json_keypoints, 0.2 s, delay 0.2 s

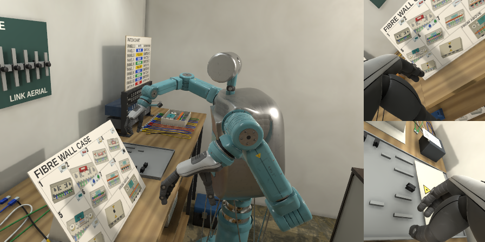R 547 -174 96, 1 0 -100, 65 76 0, 27, tips 15 26 124, 21 68 125, 4 68 125. L 271 541 199, 0 0 -100, -100 0 0, 96, tips 15 12 123, 21 -106 124, 4 -106 125. Base. Camera 305 1091 574, 0 -95 -30, -100 -3 8
{"right": {"points": [546.6, -173.8, 215.8, 532.0, -191.8, 95.7, 562.7, -155.7, 95.9], "thumb": [15.4, 25.7, 124.1], "index": [21.1, 68.1, 125.3], "middle": [3.8, 68.0, 125.1]}, "left": {"points": [271.3, 541.1, 318.9, 213.3, 541.2, 198.9, 329.3, 541.2, 198.9], "thumb": [15.2, 12.0, 123.1], "index": [21.2, -105.7, 124.2], "middle": [4.1, -106.2, 125.3]}, "base": [0.0, 0.0, 0.000]}

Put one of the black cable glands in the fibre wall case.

{"right": {"points": [584.3, -87.0, 208.2, 572.6, -107.4, 88.2, 596.6, -67.1, 88.2], "thumb": [15.4, 25.5, 124.0], "index": [21.1, 68.0, 125.4], "middle": [3.9, 67.2, 124.5]}, "left": {"points": [271.4, 541.2, 318.6, 213.4, 541.2, 198.6, 329.4, 541.1, 198.6]}, "base": [0.0, 0.1, 0.001]}
